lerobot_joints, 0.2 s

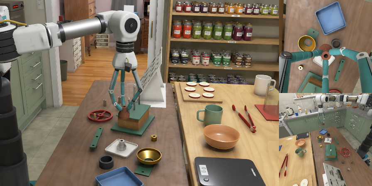R joints 93 60 -85 90 91 -98 -126, 596 -436 268, 0 0 -100, -91 41 0, 18, tips 0 -15 198, 14 8 199, -13 7 198. Torso joints 471. Base. Camera 564 -1395 700, 8 93 -37, 100 -8 3
{"j1.pos": 93.5, "j2.pos": 60.4, "j3.pos": -85.3, "j4.pos": 90.3, "j5.pos": 91.5, "j6.pos": -97.5, "j7.pos": -125.7, "grip.pos": 10, "thumb_x.pos": 0.0, "thumb_y.pos": -15.0, "thumb_z.pos": 198.4, "index_x.pos": 14.2, "index_y.pos": 7.8, "index_z.pos": 198.7, "middle_x.pos": -12.8, "middle_y.pos": 7.4, "middle_z.pos": 198.1, "t1.pos": 470.6, "forward.pos": 0.0, "left.pos": 0.0, "turn_left.pos": 0.0}

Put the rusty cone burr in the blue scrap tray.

{"j1.pos": 89.0, "j2.pos": 64.5, "j3.pos": -86.9, "j4.pos": 86.8, "j5.pos": 88.9, "j6.pos": -92.0, "j7.pos": -133.5, "grip.pos": 2, "thumb_x.pos": 0.0, "thumb_y.pos": -6.0, "thumb_z.pos": 195.5, "index_x.pos": 0.7, "index_y.pos": -0.7, "index_z.pos": 193.6, "middle_x.pos": 0.8, "middle_y.pos": 1.0, "middle_z.pos": 193.2, "t1.pos": 475.7, "forward.pos": 0.1, "left.pos": 0.0, "turn_left.pos": 0.0}
